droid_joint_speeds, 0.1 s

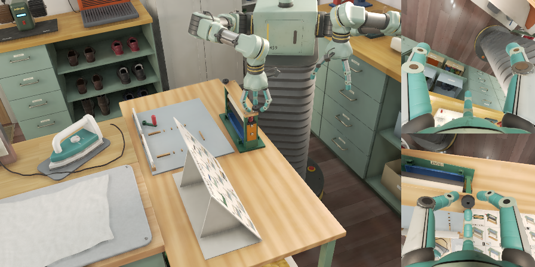R joints 112 18 -106 82 -100 102 -160, 543 -74 1095, 0 0 -100, 99 14 0, 40, tips 0 -28 146, 24 13 146, -24 14 146. L joints 109 47 -81 117 -115 130 -62, 400 212 1154, 0 0 -100, 0 -100 0, 142, tips 0 82 147, 71 -41 147, -71 -41 147. Torso joints 400. Base. Camera 1751 65 1875, -77 -23 -59, -23 97 -9

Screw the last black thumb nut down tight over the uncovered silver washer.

[0.00, 0.00, 0.00, -0.01, 0.00, 0.01, 0.06, 0.80, 0.000, 0.000, 0.000, 0.000, 0.000, 0.000, 0.000, 0.000, 0.000, 0.00, 0.00, 0.00, 0.00, 0.00, 0.00, 0.00, 0.00, 0.000, 0.000, 0.000, 0.000, 0.000, 0.000, 0.000, 0.000, 0.000, 0.000, 0.000, 0.000, 0.00]
